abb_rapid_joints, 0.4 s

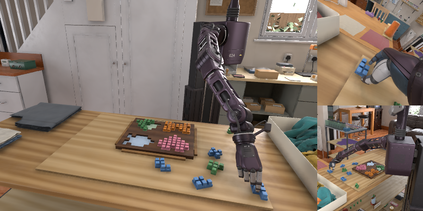R joints 69 39 -110 39 77 -21 65, 642 -383 38, 15 21 -97, 79 -61 0, 25, tips 13 13 105, 12 65 106, 6 37 62, -9 34 55, -18 33 50. Torso joints 754. Base. Camera 913 -838 444, -84 40 -36, 41 91 3
MoveAbsJ [69.4,38.7,-110.4,38.9,77.0,-21.2,65.1], vmax, fine, tool0;
g_MoveTo 25.1;
Set_thumb [12.6,13.1,104.7];
Set_index [12.1,64.8,105.5];
Set_middle [5.7,37.0,61.7];
Set_ring [-8.5,33.8,55.0];
Set_little [-18.1,32.6,49.8];
Set_torso [753.7];
Set_base [0.0,0.0,0.0];

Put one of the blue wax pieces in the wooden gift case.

MoveAbsJ [67.7,37.2,-109.1,35.5,79.7,-20.4,61.4], vmax, fine, tool0;
g_MoveTo 16.9;
Set_thumb [12.6,19.0,104.7];
Set_index [12.6,54.7,104.6];
Set_middle [5.7,37.0,61.8];
Set_ring [-8.6,33.8,54.5];
Set_little [-17.4,32.6,49.1];
Set_base [-0.1,-0.2,0.0];
